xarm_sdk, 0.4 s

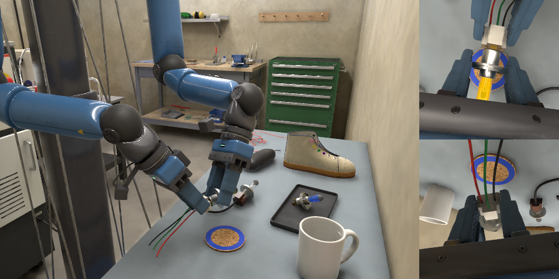R 399 -36 98, 43 43 -79, -88 39 -26, 30. L 419 7 101, 2 -53 -85, -88 38 -26, 44. Base. Camera 750 -472 436, -56 76 -33, 81 59 0
right.set_servo_cartesian([399.0, -36.0, 98.5, -161.8, 33.4, -103.6])
right.set_gripper_position(267)
left.set_servo_cartesian([419.0, 7.4, 100.8, -162.7, -27.6, -121.7])
left.set_gripper_position(395)
base.move(0.0, 0.0, 0.0)

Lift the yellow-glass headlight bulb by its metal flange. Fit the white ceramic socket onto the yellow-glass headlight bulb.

right.set_servo_cartesian([398.9, -37.8, 98.8, -162.0, 33.4, -103.6])
right.set_gripper_position(1)
left.set_servo_cartesian([417.6, 8.6, 100.6, -162.9, -27.9, -122.0])
left.set_gripper_position(511)
base.move(-0.1, 0.0, 0.0)
